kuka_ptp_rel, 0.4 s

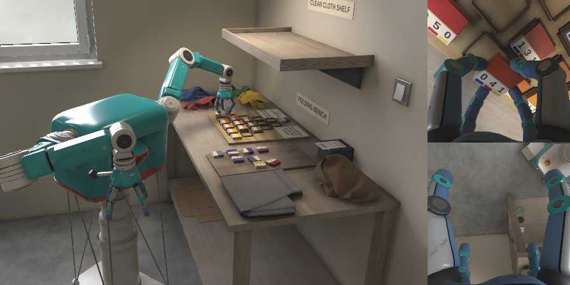R joints 87 81 -55 112 108 -102 -35, 418 -317 957, 0 1 -100, 0 100 1, 126, tips 0 -73 123, 72 0 123, 0 72 123, -72 0 123. L joints 59 140 -111 73 -40 66 -20, 16 791 871, 1 0 -100, 62 79 1, 41, tips 0 27 123, 27 0 123, 0 -27 122, -27 0 122. Torso joints 297. Base. Camera 1274 -1111 1623, -53 76 -38, 82 58 1

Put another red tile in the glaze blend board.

R: PTP_REL {A1 0.02, A2 0.02, A3 0.02, A4 0.06, A5 0.02, A6 -0.01, A7 0.05}
L: PTP_REL {A1 3.33, A2 -1.05, A3 -6.18, A4 -2.88, A5 1.38, A6 -0.92, A7 -6.14}
L: GRIP(26.2)
